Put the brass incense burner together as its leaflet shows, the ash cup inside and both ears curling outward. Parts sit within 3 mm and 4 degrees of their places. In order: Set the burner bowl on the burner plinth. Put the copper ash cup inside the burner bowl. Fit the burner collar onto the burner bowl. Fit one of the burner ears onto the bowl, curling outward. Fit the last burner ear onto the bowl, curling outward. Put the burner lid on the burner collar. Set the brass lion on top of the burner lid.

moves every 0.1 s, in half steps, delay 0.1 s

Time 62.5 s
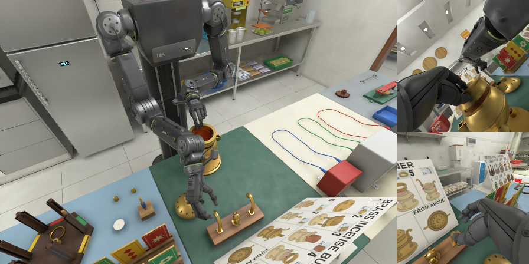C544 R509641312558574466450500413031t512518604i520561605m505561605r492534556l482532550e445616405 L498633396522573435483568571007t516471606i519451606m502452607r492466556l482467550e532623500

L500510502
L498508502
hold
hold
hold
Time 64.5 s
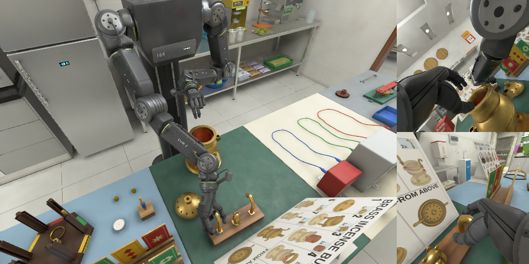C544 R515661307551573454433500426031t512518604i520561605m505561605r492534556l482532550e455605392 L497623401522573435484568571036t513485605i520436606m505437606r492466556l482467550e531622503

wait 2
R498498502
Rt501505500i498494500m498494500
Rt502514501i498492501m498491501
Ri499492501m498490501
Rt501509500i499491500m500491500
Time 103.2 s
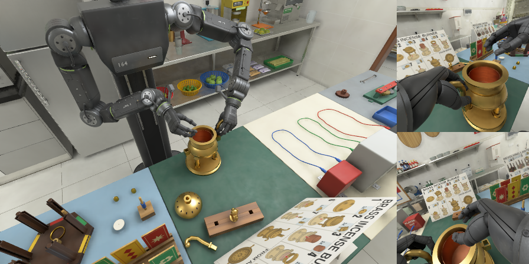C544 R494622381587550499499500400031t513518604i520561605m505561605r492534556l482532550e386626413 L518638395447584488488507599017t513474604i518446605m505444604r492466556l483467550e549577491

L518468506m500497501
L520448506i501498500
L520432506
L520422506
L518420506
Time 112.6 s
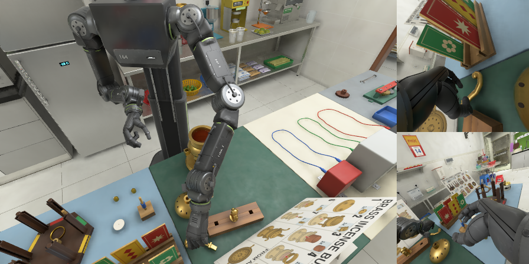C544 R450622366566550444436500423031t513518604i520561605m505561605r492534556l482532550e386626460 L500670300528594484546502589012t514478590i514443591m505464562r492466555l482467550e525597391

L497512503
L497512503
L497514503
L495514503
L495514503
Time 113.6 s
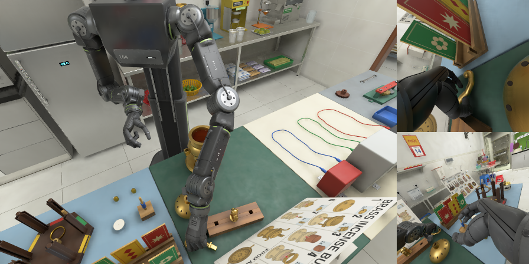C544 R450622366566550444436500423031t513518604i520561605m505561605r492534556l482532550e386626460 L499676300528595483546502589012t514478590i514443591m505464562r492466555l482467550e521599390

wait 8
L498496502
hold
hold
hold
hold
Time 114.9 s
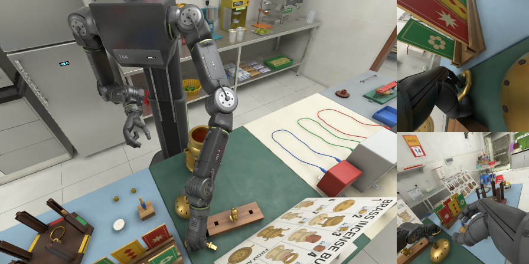C544 R450622366566550444436500423031t513518604i520561605m505561605r492534556l482532550e386626460 L499677300528595483546502589012t514478590i514443591m505464562r492466555l482467550e519599390

Lt500496500i500504500
Lt500495500
Li500505500
L498496502t500501500i500505500
Lt500503500i500505500
Li500505500
Li500505500
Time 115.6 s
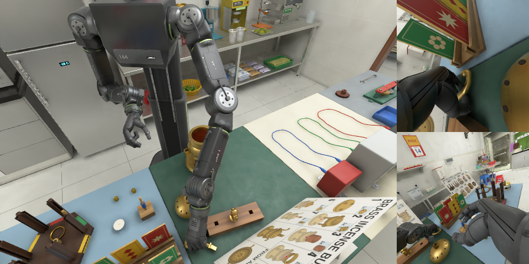C544 R450622366566550444436500423031t513518604i520561605m505561605r492534556l482532550e386626460 L499677300528595483546502589006t514476590i515450592m505464562r492466555l482467550e520599390

Lt500498499i500501499
Lt501494498i501504497m500500498r500500498l500500498
Lt502489496i502507495m500500497
L497496503t501489495i502509494r500500497l501500498
Lt501489495i502510494m500500497l501499498
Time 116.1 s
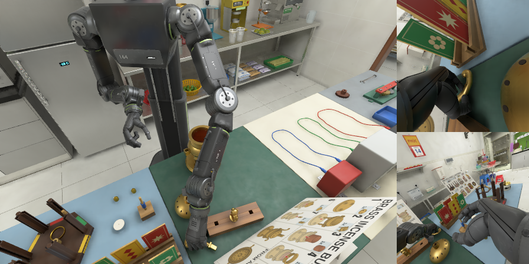C544 R450622366566550444436500423031t513518604i520561605m505561605r492534556l482532550e386626460 L499677300528595483546502589003t515474590i516453591m505464560r492466554l482467548e520599390

Li501511494r500500498
L498498502t501489495m500500497r500500498l500500498
Lr500500498l500500498
Lm500500497r500500498
hold
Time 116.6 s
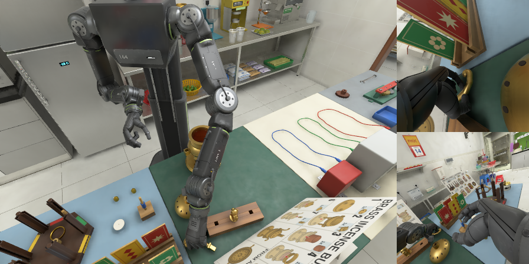C544 R450622366566550444436500423031t513518604i520561605m505561605r492534556l482532550e386626460 L499677301528595483546502589002t515473590i518453591m505464556r492466551l482467545e520599390

Lm500500498r500499498l500499498
hold
L498494502
L498488502t501489495m500499499r500499499l500499499
L498480502
L498474502
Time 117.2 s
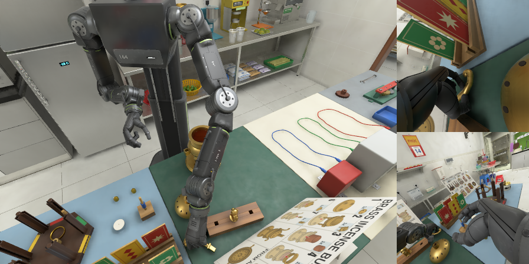C544 R450622366566550444436500423031t513518604i520561605m505561605r492534556l482532550e386626460 L499676300528595483546502589002t514473590i518453591m505463553r492465548l482465543e520599390

L498470502
L498460502t503490496i500511493r499499499
L498450502
L498438502
L499434504
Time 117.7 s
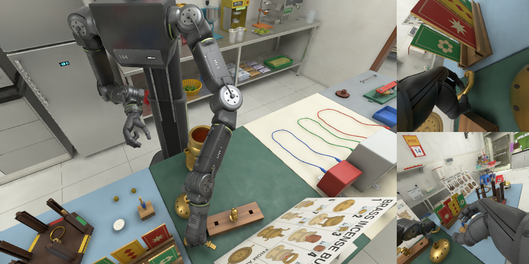C544 R450622366566550444436500423031t513518604i520561605m505561605r492534556l482532550e386626460 L499670300528594483546502589003t514473590i516453592m505463553r491464547l482465543e524598391

L498436502
L498448502
L498466502
hold
L498492502
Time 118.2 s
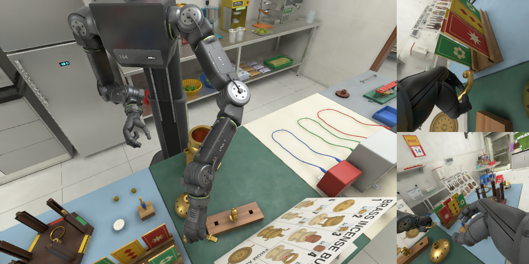C544 R450622366566550444436500423031t513518604i520561605m505561605r492534556l482532550e386626460 L499660301528594483546502589003t515473590i515453592m505463553r491464547l482465543e530595391

hold
hold
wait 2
R501502487500498502500 L498486502501500504500
R503506469503496503500 L498472502500498508500
R507512441506494507500 L500454502501496514500
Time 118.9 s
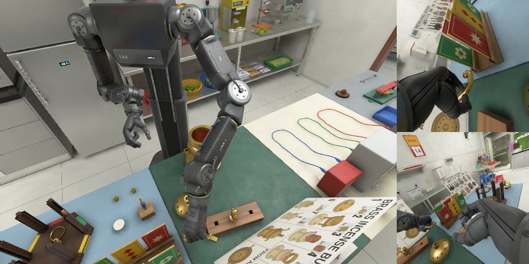C544 R450622366566550445436500423031t513518604i520561605m505561605r492534556l482532550e386626460 L499659301528595484546502589003t515473590i515453592m505463553r491464547l482465543e530594391

R511516420508492510500 L502442502502494518500
R513520399509490512500e511488393 L502430502502494520500
R513524384509488514500e511480381 L507426503501492522500
R516524376509488514500e513470374 L509428504501492524500
R515524374512488516500 L513434505502490526500
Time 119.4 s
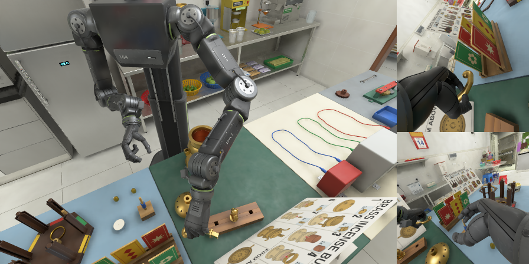C544 R453627348566558452441499419031t513518604i520561605m505561605r492534556l482532550e389624439 L499647300516598485542507590003t515473590i515453592m505463553r491464547l482465543e537590393

R515522374512488516500 L515444505502490528500
R516522378512486516500e516444376 L516456507501488533500
R513520391509488514500e507438382 L516462507502488536500
R510516408506490511500e501436393 L518466506501486541500
R505512431506494509500e498444418 L520464506502484545500
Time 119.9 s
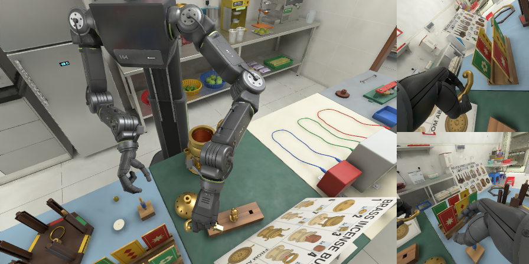C544 R456632324563568462448500414031t513518604i520561605m505561605r492534556l482532550e391614416 L502638301496599487533513593003t515473590i515453592m505463553r491464547l482465543e543587396

R502506454e499456441 L523466509502484545500
R499502476503498503500 L524466509502484545500
L525468511502484545500
L524470509503486540500
L522474507502488536500
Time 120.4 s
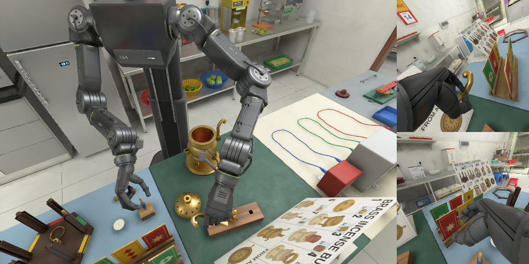C544 R457634316562570465450500413031t513518604i520561605m505561605r492534556l482532550e391608409 L505632302471595487519519596003t515473590i515453592m505463553r491464547l482465543e548586400

L518476506503490530500
L513480505501490524500e510494510
L510486506500492518500
R498498502 L505490505501494514500
hold
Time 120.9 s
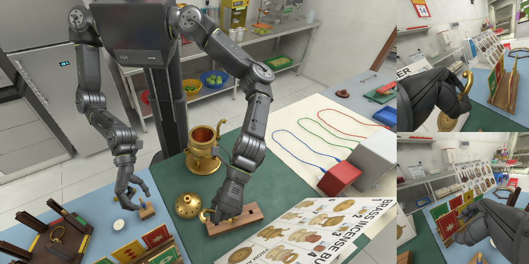C544 R457634316562571465450500413031t513518604i520561605m505561605r492534556l482532550e391608409 L508628303452587485507521598003t515473590i515453592m505463553r491464547l482465543e551585404

L501494504
hold
Lt500489495
hold
hold
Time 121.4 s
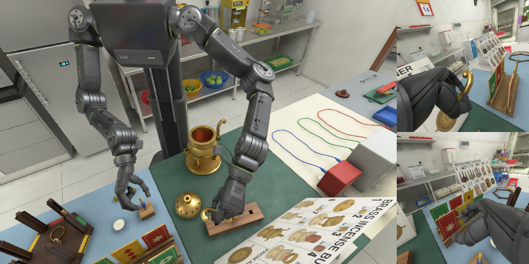C544 R457634316562571465450500413031t513518604i520561605m505561605r492534556l482532550e391608409 L509627303450585485506520598003t515473590i515453592m505463553r491464547l482465543e551584404

hold
B499501500
B495506500
B486517499
L503496505498500500500 B476529498
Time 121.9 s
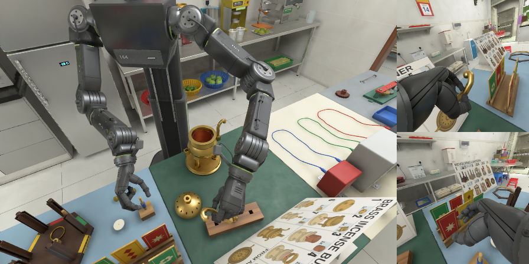C544 R457634316562571465450501413031t513518604i520561605m505561605r492534556l482532550e392608409 L509627303450586485506520598003t514473590i515453592m505463553r491464547l482465543e552584404

L508496508 B468539498
B464545498
B463547498
B465543497
B470536498
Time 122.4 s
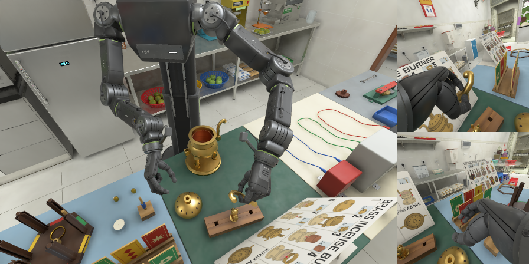C544 R482633331561571465450500413031t513518604i520561605m505561605r492534556l482532550e418608425 L533627317450585485506521598003t514473590i515453592m505463553r491464547l482465543e578585419

B479526499
B489514499
hold
hold
hold
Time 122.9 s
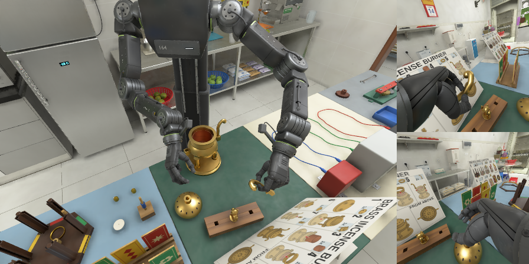C544 R490634336561571464449500414031t513518604i520561605m505561605r492534556l482532550e425608430 L542627322450585485507521598003t514473590i515453592m505463553r491464547l482465543e585585422

hold
hold
hold
hold
hold
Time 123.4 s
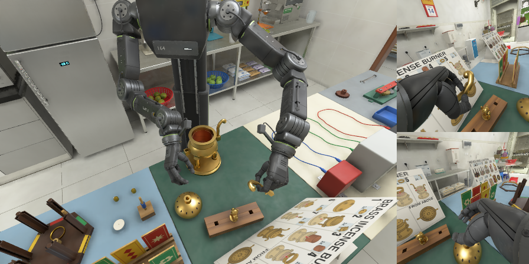C544 R491634337561571464449500414031t513518604i520561605m505561605r492534556l482532550e425608430 L542627323450585485507521598003t514473590i515453592m505463553r491464547l482465543e585585423

hold
hold
Lt501490496i502512492
hold
hold
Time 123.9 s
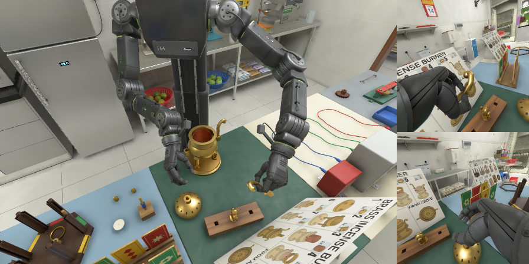C544 R490634336561571464449500414031t513518604i520561605m505561605r492534556l482532550e425608430 L542627322450585485507521598003t514473590i516453592m505463553r491464547l482465543e585585423

R497500503 L497500503
R497510503e502510498 L497510503e497514497
R498528502e502528498 L498526502e497532497
R498548502e504546499 L499546504e497550497
R498562502e504556499 L498560502e495560497
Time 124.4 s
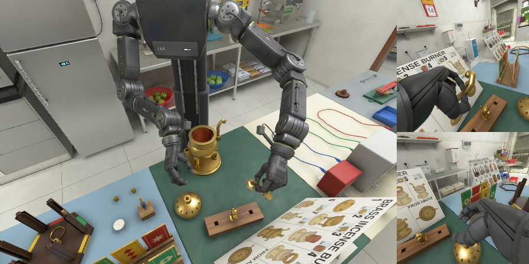C544 R490635336561571464449500414031t513518604i520561605m505561605r492534556l482532550e425609430 L542629322450585485507521598003t513473590i518454592m505463553r491464547l482465543e585586423

R498566502e504558501 L498566502e493564497
R498562502e504556499 L498560502e495562497
R498548502e502554498 L497546503e500556498
R498528502e501540496 L497526503t503490496i501511492e502540498
Re501522496
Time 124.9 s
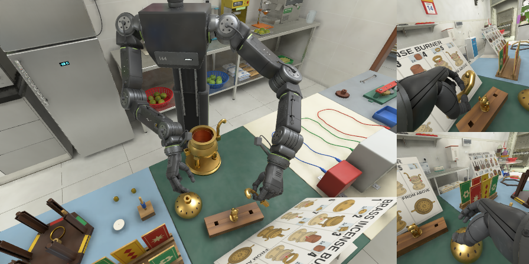C544 R490648336561571464449500414031t513518604i520561605m505561605r492534556l482532550e425621430 L542641322450585485507521598003t513473590i518454592m505463553r491464547l482465543e585598423

R498502502
L499498504
hold
hold
hold
L500500502500500502500
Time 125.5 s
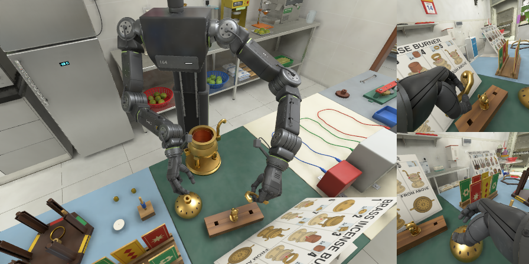C544 R490649336561571464449500414031t513518604i520561605m505561605r492534556l482532550e425624430 L542643322450585485507521598003t515474590i515454592m505463553r491464547l482465543e585600423

L500500502499498506500
L500502502501496512500
L500504502500496518500
L500508502501494524500
L502512502501492533500
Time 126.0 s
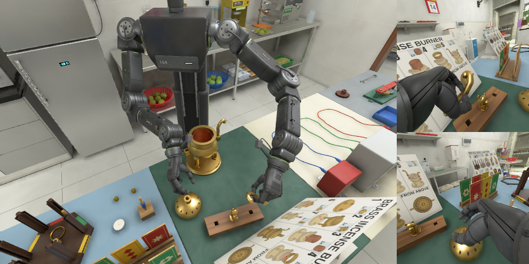C544 R490649336561571464449500414031t513518604i520561605m505561605r492534556l482532550e425624430 L542644322443581485503521598003t515474590i515454592m505463553r491464547l482465543e584602424

L502514502500490539500
L504516501501490543500
L504518501502488547500
L504518501502488547500
L504520501501488549500
